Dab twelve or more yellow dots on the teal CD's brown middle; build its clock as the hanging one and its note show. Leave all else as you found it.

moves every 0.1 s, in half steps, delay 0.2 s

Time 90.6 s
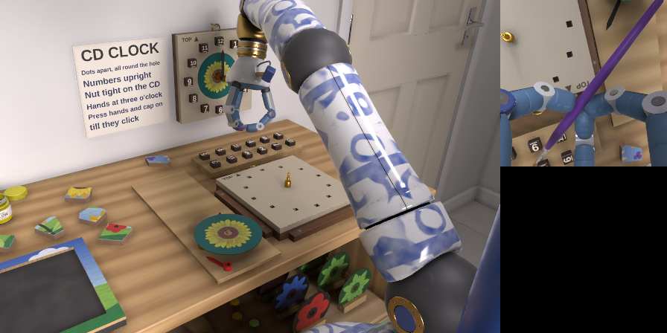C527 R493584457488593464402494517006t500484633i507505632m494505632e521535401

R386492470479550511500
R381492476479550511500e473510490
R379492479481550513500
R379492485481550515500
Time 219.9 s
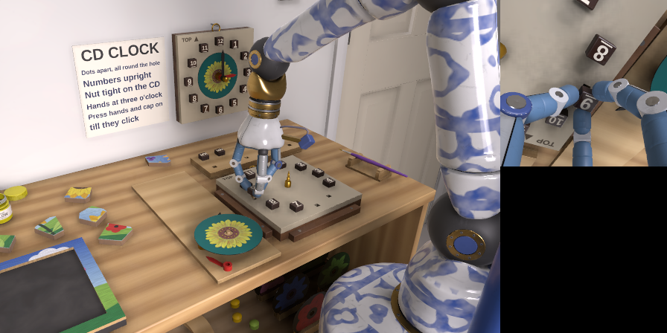C527 R503605439494600493421491440017t500486645i517508646m484507646e558504392

R500512500
R500512500
R500510500
R500500500
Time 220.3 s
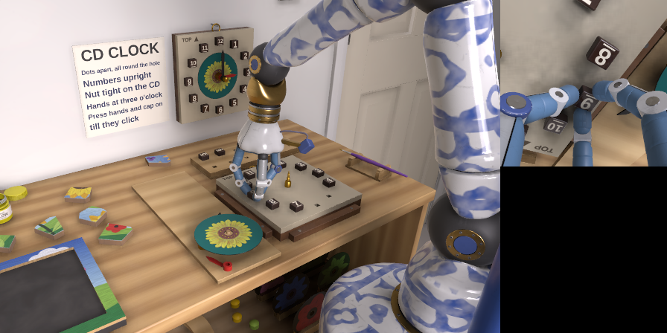C527 R503608439494600493421490440017t500486645i517509646m485508646e557505393

Rt500500501
hold
Ri493499498
R500500500
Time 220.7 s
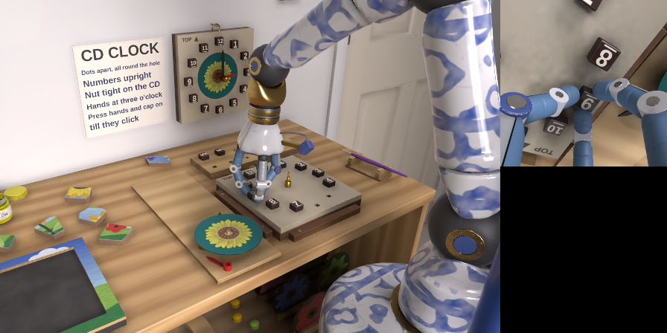C527 R503608439494600493421491440017t500487645i517509646m485508646e557505393

hold
hold
hold
hold
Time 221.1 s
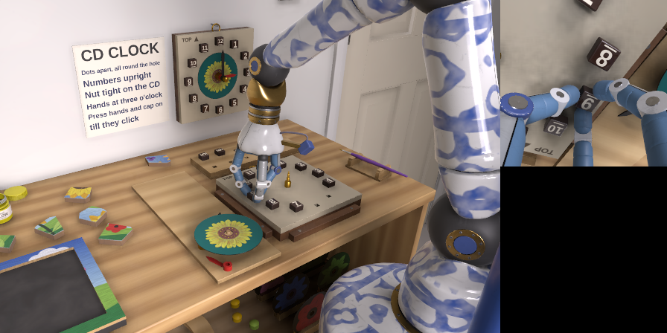C527 R503608439494600493421491440017t500487645i517509647m485508646e557505393

Ri495499498m504499498
Ri499500500m501500500
Rt500499500i501500500m499500500
Rt500498500i501501500m499501500
